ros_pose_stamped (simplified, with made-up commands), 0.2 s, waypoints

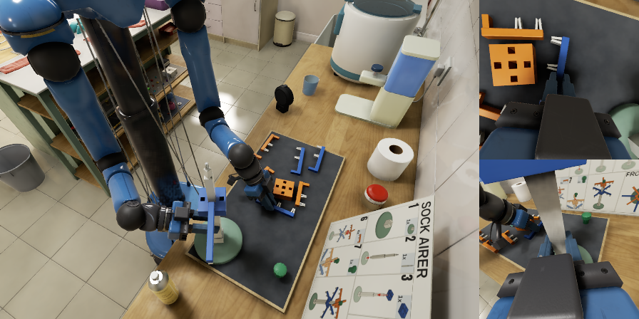R 592 -118 1143, 63 73 -26, 76 -65 0, 26. L 622 92 1045, 47 17 -87, 35 -94 1, 13. Base. Camera 896 -298 1832, -48 43 -76, 68 74 0
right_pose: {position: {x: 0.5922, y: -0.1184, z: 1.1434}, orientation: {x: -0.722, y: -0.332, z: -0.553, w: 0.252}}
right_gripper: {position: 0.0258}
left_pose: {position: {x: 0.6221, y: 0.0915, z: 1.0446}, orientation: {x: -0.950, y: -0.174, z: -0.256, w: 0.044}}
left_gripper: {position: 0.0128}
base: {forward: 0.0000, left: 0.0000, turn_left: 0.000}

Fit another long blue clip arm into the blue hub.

right_pose: {position: {x: 0.5925, y: -0.1172, z: 1.1420}, orientation: {x: -0.728, y: -0.317, z: -0.558, w: 0.241}}
right_gripper: {position: 0.0136}
left_pose: {position: {x: 0.6218, y: 0.0917, z: 1.0582}, orientation: {x: -0.951, y: -0.169, z: -0.254, w: 0.040}}
left_gripper: {position: 0.0000}
base: {forward: -0.0004, left: -0.0007, turn_left: 0.000}
